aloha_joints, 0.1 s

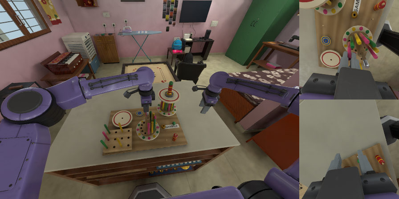R joints 148 61 23 101 -41 -88 157, 487 -400 182, 0 0 -100, -94 34 0, 48. L joints 112 7 76 79 -35 -102 8, 494 -44 228, 0 1 -100, -100 2 0, 11. Torso joints 781. Base. Camera 131 -13 661, 71 -10 -70, -14 -99 0
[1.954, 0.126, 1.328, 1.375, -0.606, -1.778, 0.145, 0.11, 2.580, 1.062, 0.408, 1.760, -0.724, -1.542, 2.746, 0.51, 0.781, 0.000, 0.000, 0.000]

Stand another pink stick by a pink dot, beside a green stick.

[1.946, 0.120, 1.325, 1.372, -0.621, -1.763, 0.142, 0.00, 2.581, 1.063, 0.408, 1.760, -0.723, -1.542, 2.745, 0.51, 0.781, 0.000, 0.000, -0.001]
